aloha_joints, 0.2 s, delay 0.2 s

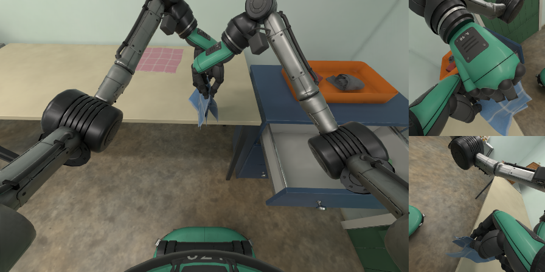R joints 64 15 -34 90 74 -99 -36, 506 -2 968, -2 0 -100, 1 100 0, 0, tips 15 33 124, 21 48 125, 3 48 126, -12 47 122, -28 49 109. L joints 76 3 -32 57 67 -97 -53, 595 -8 965, -1 0 -100, 1 100 0, 0, tips 11 -37 123, 22 -49 125, 3 -50 127, -13 -47 122, -28 -49 109. Torso joints 215. Base. Head 0 45. Camera 149 5 1254, 58 0 -81, 0 -100 0
[1.329, 0.046, -0.552, 0.997, 1.163, -1.687, -0.931, 0.00, 0.011, -0.037, 0.123, 0.022, -0.049, 0.125, 0.003, -0.050, 0.127, -0.013, -0.047, 0.122, -0.028, -0.049, 0.109, 1.120, 0.267, -0.601, 1.568, 1.289, -1.720, -0.628, 0.00, 0.015, 0.033, 0.124, 0.021, 0.048, 0.125, 0.003, 0.048, 0.126, -0.012, 0.047, 0.122, -0.028, 0.049, 0.109, 0.215, 0.000, 0.000, 0.000, 0.001, 0.786]

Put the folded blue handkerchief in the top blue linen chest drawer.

[1.331, 0.044, -0.554, 0.996, 1.162, -1.688, -0.929, 0.00, 0.021, -0.076, 0.100, 0.018, -0.023, 0.110, 0.005, -0.034, 0.118, -0.013, -0.047, 0.122, -0.028, -0.050, 0.109, 1.117, 0.270, -0.598, 1.575, 1.291, -1.721, -0.626, 0.00, 0.022, 0.077, 0.099, 0.018, 0.024, 0.111, 0.006, 0.035, 0.117, -0.012, 0.047, 0.122, -0.028, 0.050, 0.109, 0.215, 0.007, -0.076, -0.036, 0.002, 0.786]
